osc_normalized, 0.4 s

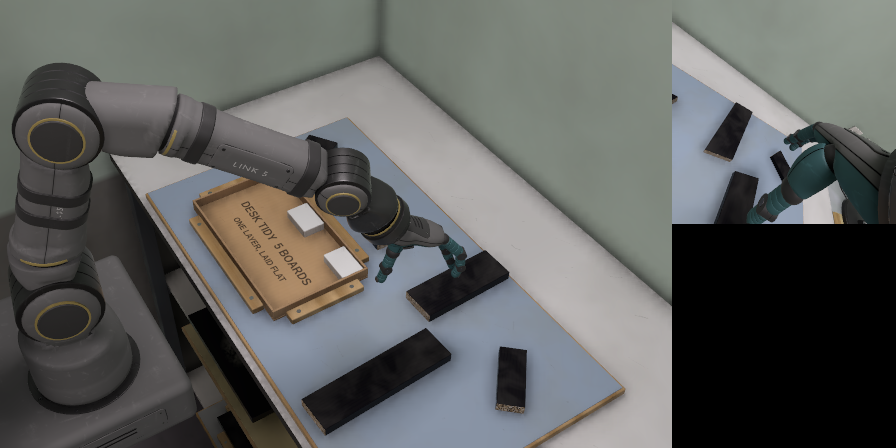R 485 -171 176, -1 1 -100, 94 -34 -1, 81, tips 13 -10 103, 18 89 104, 3 90 105. Base. Camera 4 -764 1007, 37 61 -70, 85 -52 -1

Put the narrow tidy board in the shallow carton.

[0.316, -0.485, -0.342, -0.001, 0.006, -0.381, -1.00, 0.000, 0.000, 0.000, 0.000, 0.000, 0.000, 0.000, 0.000, 0.000, 0.000, 0.000, 0.000]
